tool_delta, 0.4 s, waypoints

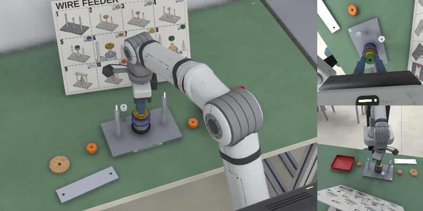R -29 1123 954, 0 100 0, -13 0 99, 29. Camera 2099, 1 76 65, 100 -2 0

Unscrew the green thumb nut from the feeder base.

R500500497500500386490
